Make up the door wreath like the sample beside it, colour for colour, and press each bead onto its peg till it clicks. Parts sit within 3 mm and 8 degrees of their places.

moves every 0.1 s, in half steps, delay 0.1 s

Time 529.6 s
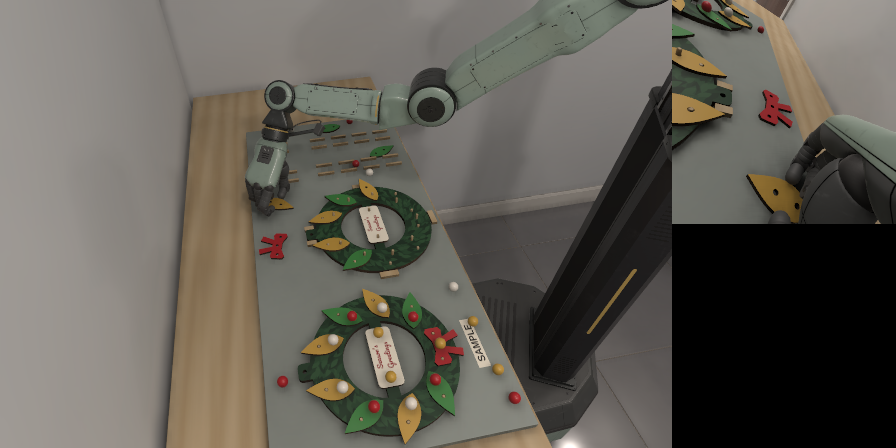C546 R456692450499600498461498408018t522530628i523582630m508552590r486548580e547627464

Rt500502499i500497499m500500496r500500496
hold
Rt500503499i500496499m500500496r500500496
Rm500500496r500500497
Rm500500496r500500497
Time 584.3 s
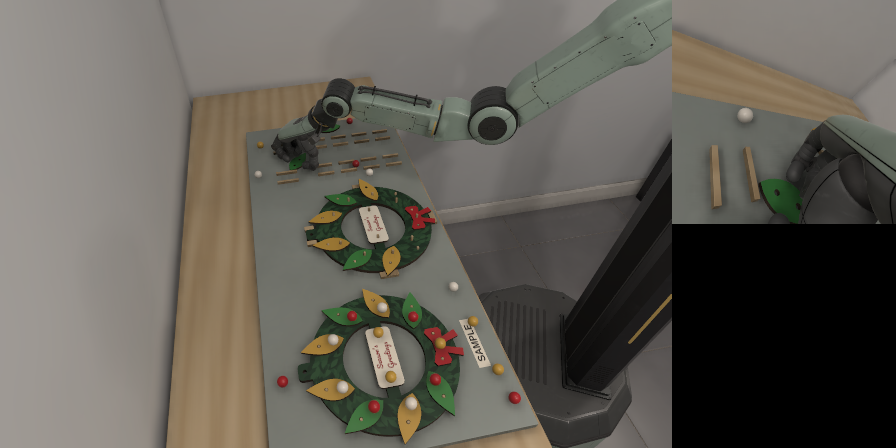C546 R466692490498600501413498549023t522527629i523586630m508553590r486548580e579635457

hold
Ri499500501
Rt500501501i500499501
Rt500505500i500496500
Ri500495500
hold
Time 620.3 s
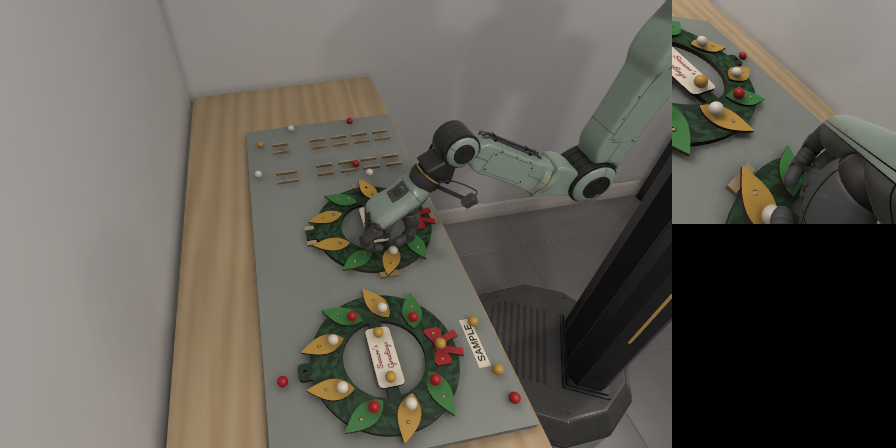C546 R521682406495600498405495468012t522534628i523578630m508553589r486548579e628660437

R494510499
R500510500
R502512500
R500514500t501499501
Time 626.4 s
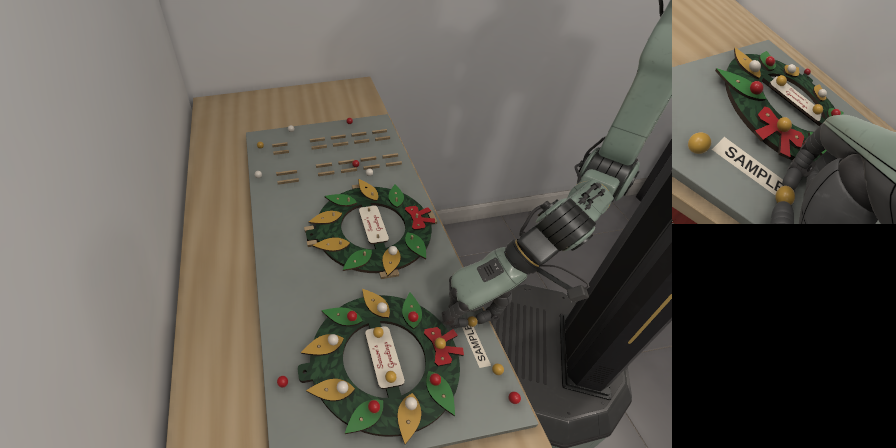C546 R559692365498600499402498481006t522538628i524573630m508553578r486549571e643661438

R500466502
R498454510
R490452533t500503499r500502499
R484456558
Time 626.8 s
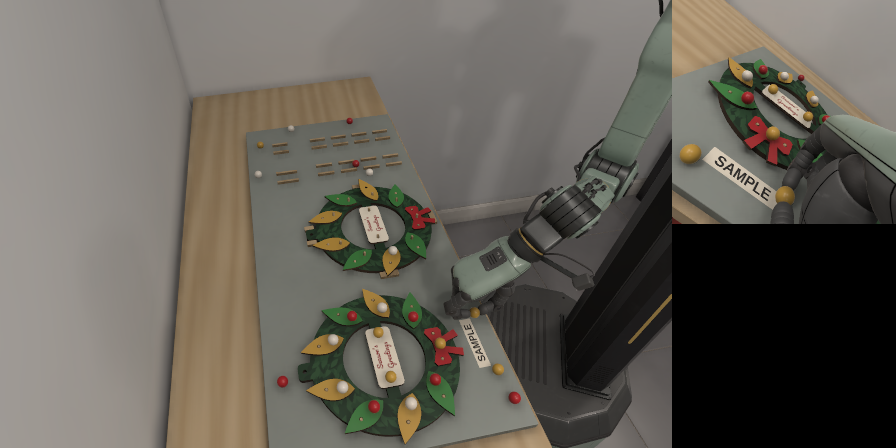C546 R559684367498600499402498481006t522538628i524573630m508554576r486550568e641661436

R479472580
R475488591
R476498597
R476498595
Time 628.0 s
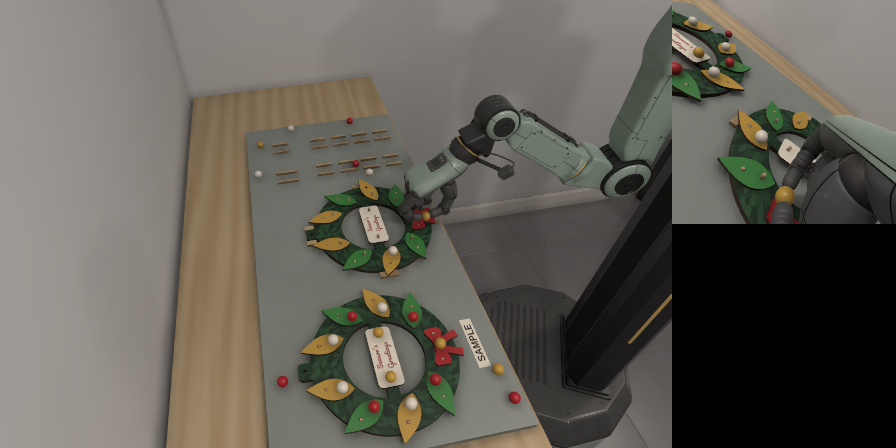C546 R543679427498600499402498480006t522538628i524573630m508554576r486552568e650661441

R489528541
R495532519
R501522506
hold
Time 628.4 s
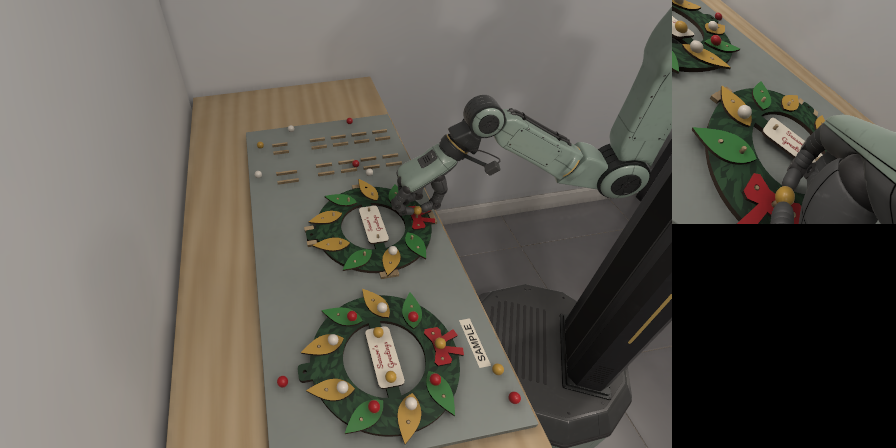C546 R541685434498600499402498480006t522538628i524573630m508554576r486552568e649661440

R500500500
hold
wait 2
R498500498
R498502498
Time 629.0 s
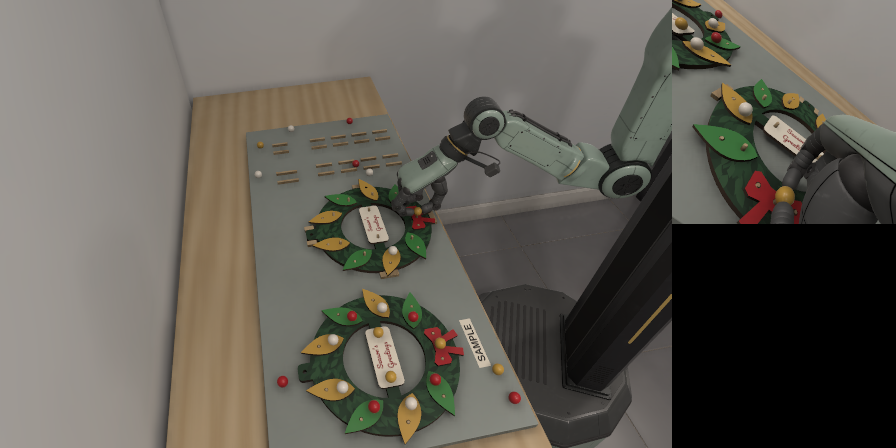C546 R541686435498600499402498481006t522538628i524573630m508554576r486552568e650661440

R500504500
R502506500
R500506500
R500508500
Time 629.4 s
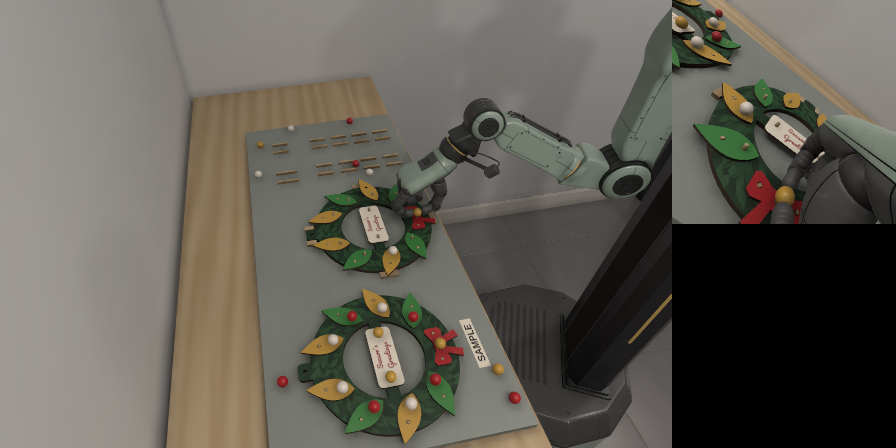C546 R541686434498600499402498481006t522538628i524573630m508554576r486552568e650661440

R500508500
R500506500
hold
hold
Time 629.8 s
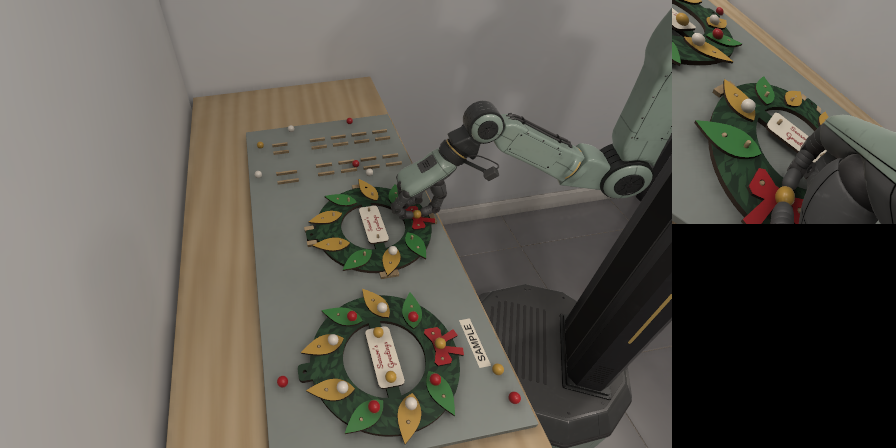C546 R541688434498600499402498481006t522538628i524573630m508554576r486552568e651661440

hold
Rt500501500i500499500
Rt500499500i500501500
hold
Rt500499500i500501500
Rt500499500i500501500
Rt500496500i499503500
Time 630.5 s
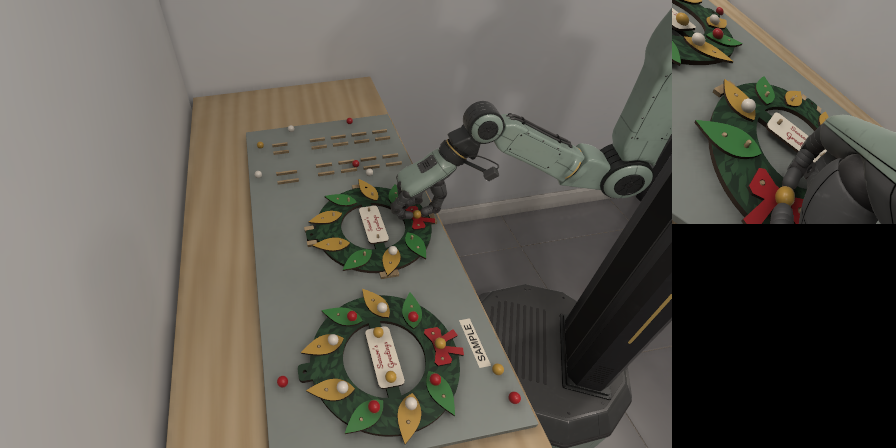C546 R541688434498600499402498481008t522537628i524575630m508554576r486552568e651661440

Rt500496500i499504500
Rm500499503r500499503
Ri500502500m500499508r500499506
R500498500m500498509r500499506
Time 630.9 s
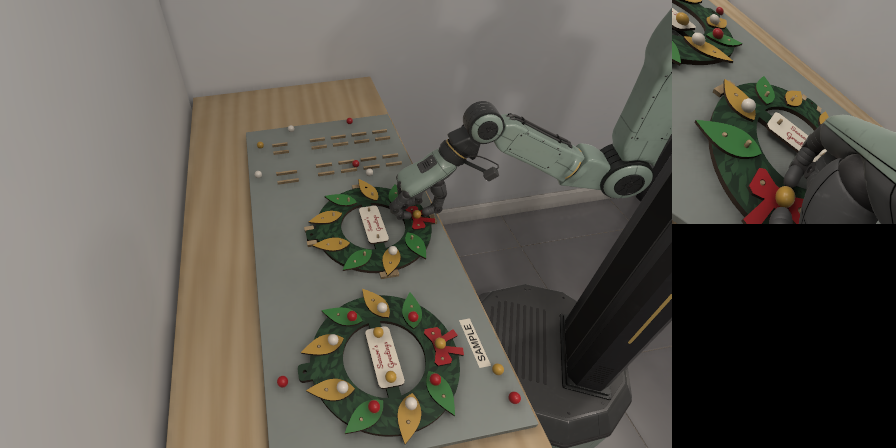C546 R541688434498600499402498481014t522533628i523579630m508553578r486551569e651661440

R500490500i500501500m500499508r500499506
R500480500t500500501m500500506r500498505
R496474499500500502500r500498505
R488474498499500504500
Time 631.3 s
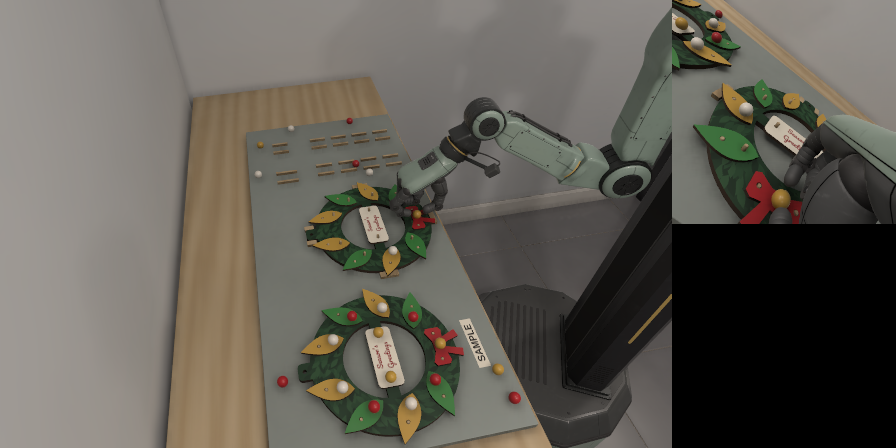C546 R540685434498600499402498481014t522533628i523580630m508552588r487549577e650661440

R479484494499500506500
R471496493499500506500
R479506494m500500501
R490508496500500502500
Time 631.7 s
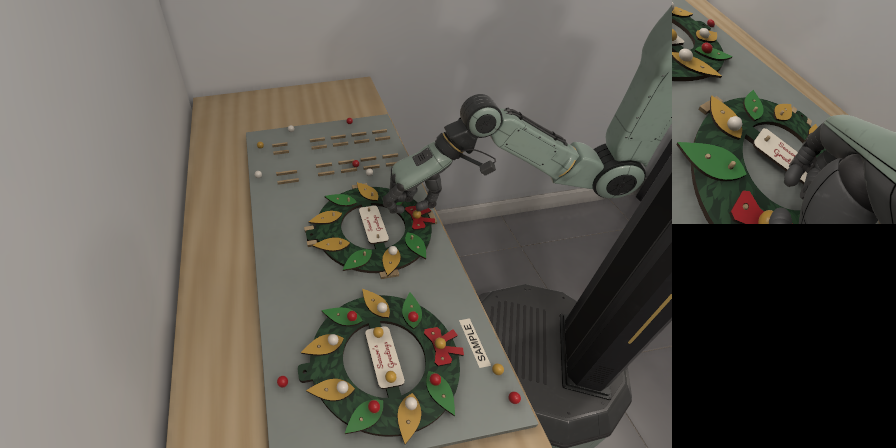C546 R535682433494600499402494481014t522533629i523580630m508552589r487548579e647661441

R498510500
R502510500
R500514500
R500516500
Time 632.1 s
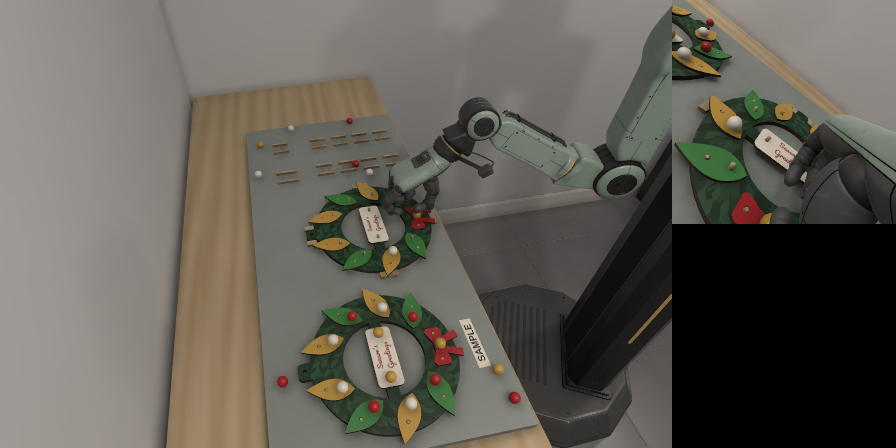C546 R535684433493600499402493481013t522533628i523580630m508552590r487548579e647661441

hold
R498514500t501499502
hold
Rt501498503
R498510500
R496494501t500499501
R494478509500502500500t500499502
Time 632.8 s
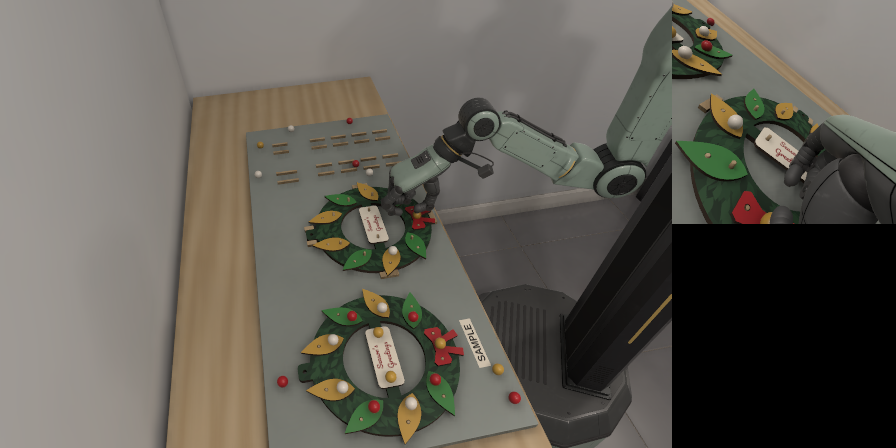C546 R535684433494600499402493481013t522534627i523580630m508552590r487548579e647661441

R486472536500506500500t500500501
R479478563500510500500
R474488581500512498500
R471498586501514496500t500500499
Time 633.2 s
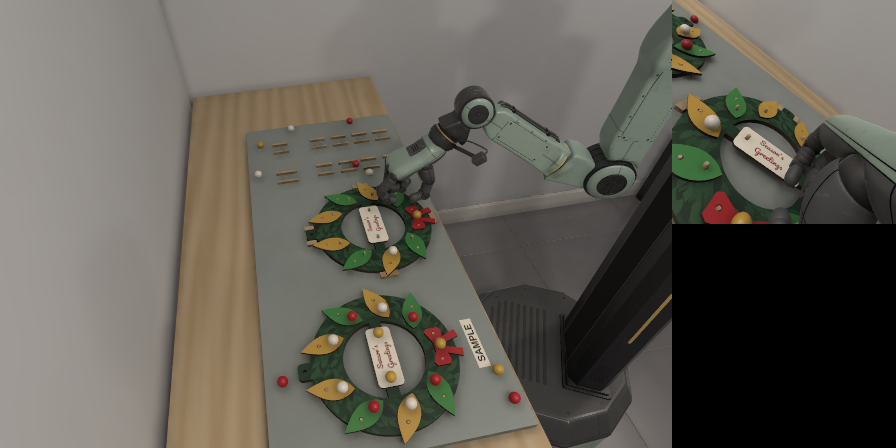C546 R533680439494600499402494484014t522533629i523580630m508552590r487548579e642661441

R467500590502514498500
R469500590502514498500
R471498590500514498500
R471498586500514498500
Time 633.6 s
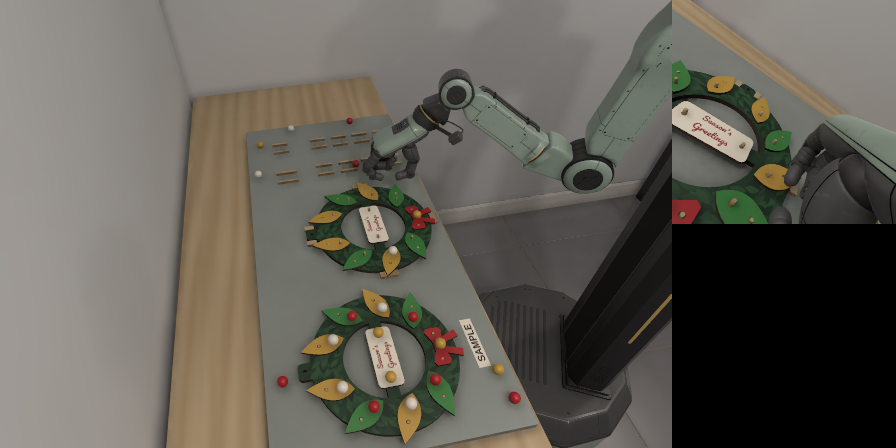C546 R526679458496600499400496494014t522533629i523580630m508552590r487548579e632660445

R473500577502512498500
R477504563502510498500
R484510546502508498500
R489516531502506498500
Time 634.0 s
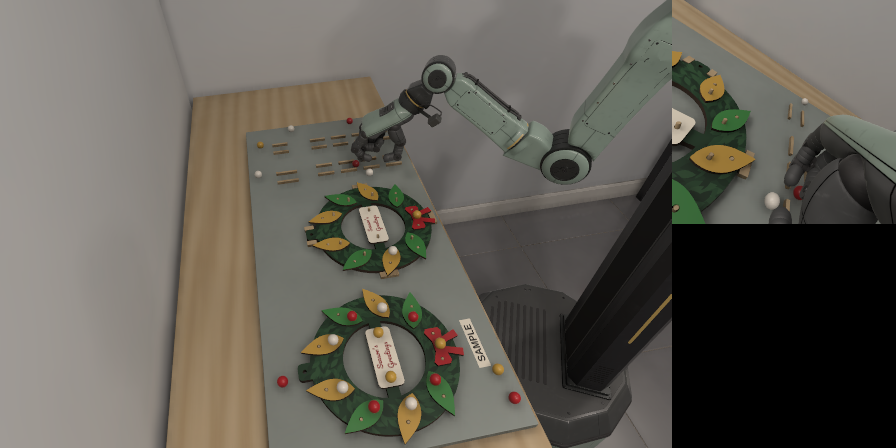C546 R520679476497600499400497504014t522533628i523580630m508552590r487548579e623658450

R495512515
R499506504
hold
hold
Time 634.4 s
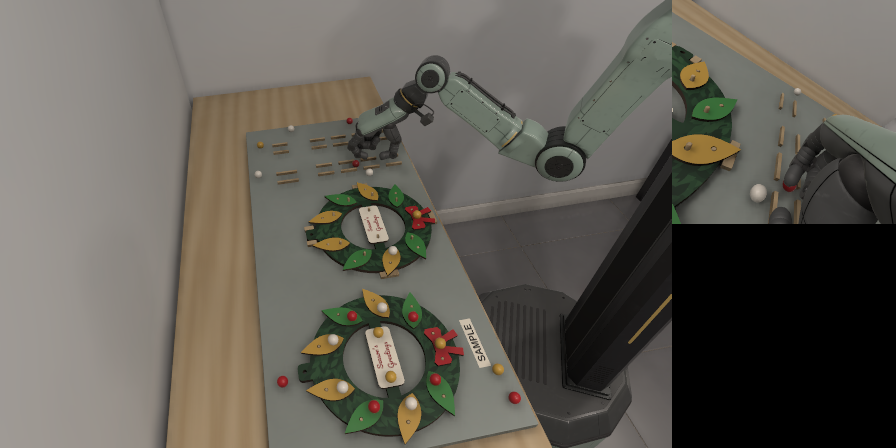C546 R518682482499600500400499507014t522533628i523580630m508552590r487548579e622658452

hold
R490510488
R481520479
R483528481
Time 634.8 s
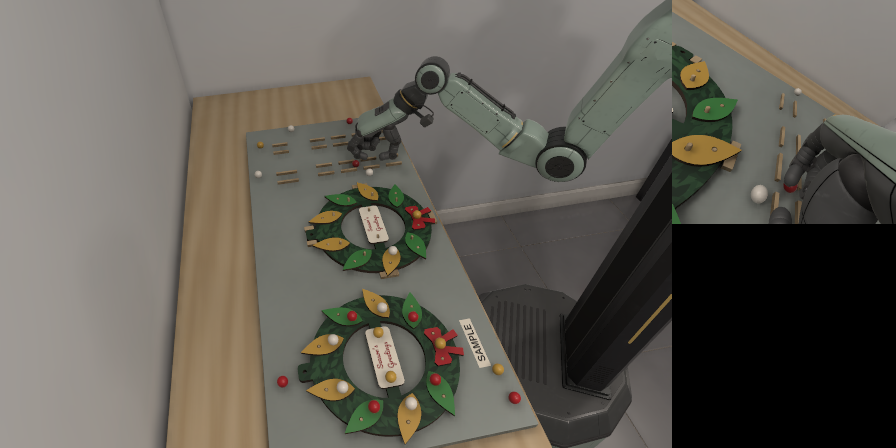C546 R517683481498600500400498507014t522533628i523580630m508552590r487548579e622658451

R490530488
R497528495
R500522500
R502520500
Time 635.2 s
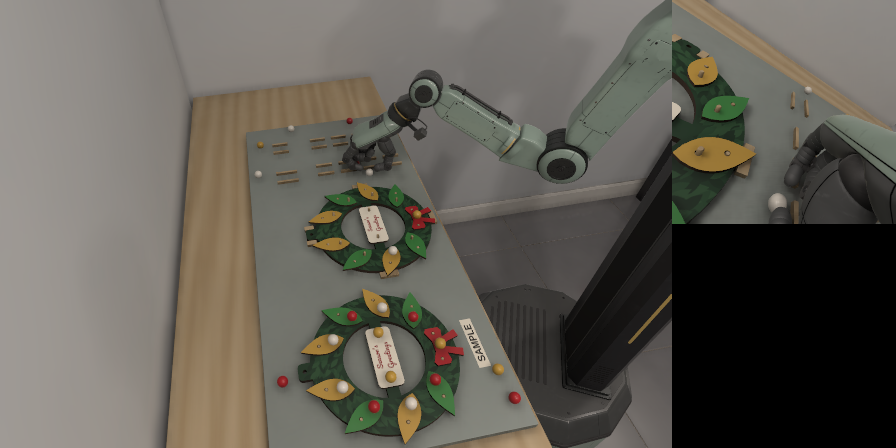C546 R515689478499600500400499507014t522533628i523580630m508552590r487548579e622658450

R500518500
R500510500
Ri500500501
R500506500t500501500i500499500m500500499
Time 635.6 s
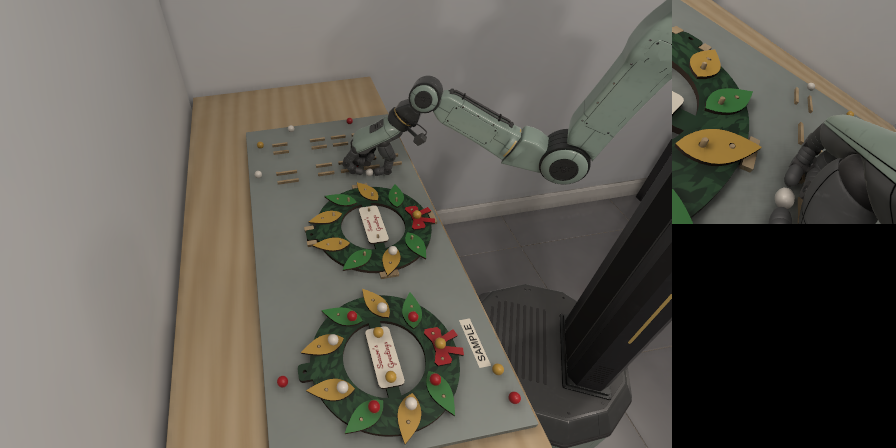C546 R515692478498600500400498507014t522533628i523579630m508552590r487548579e623658450

R500506500500500500500t500504499i500497499m500500497r500500497
Ri500496499m500499496r500500496
Rm500500496
Rt500504500i500498500m500500496r500500497
Rm500500496r500500497
